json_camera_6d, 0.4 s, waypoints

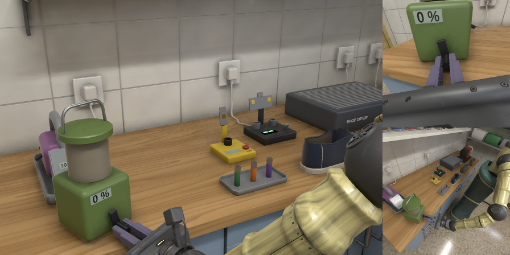R -126 190 744, -73 -23 64, 67 -42 61, 13. Camera 460, -1 -93 -36
{"arm": {"position": [-0.126, 0.190, 0.744], "rotation": [-0.130, -0.877, -0.463, 0.667, -0.422, 0.614], "gripper": 0.013}}

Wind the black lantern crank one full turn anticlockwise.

{"arm": {"position": [-0.117, 0.177, 0.750], "rotation": [-0.525, -0.418, -0.741, 0.435, -0.881, 0.188], "gripper": 0.000}}
